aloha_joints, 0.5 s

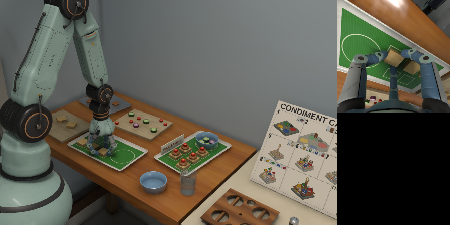R joints 4 15 145 3 10 -97, 257 -19 819, 0 0 -100, -1 100 0, 37, tips 0 -24 146, 24 13 146, -24 13 146. Torso joints 236. Base. Camera -595 -939 1663, 71 51 -48, 60 -80 3
[0.065, 0.267, 2.530, 0.044, 0.175, -1.691, 0.26, 0.000, -0.024, 0.146, 0.024, 0.013, 0.146, -0.024, 0.013, 0.146, 0.236, 0.000, 0.000, 0.000]

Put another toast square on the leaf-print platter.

[0.065, 0.268, 2.531, 0.044, 0.172, -1.691, 0.29, 0.000, -0.028, 0.146, 0.027, 0.014, 0.146, -0.027, 0.015, 0.146, 0.236, 0.000, 0.000, 0.000]
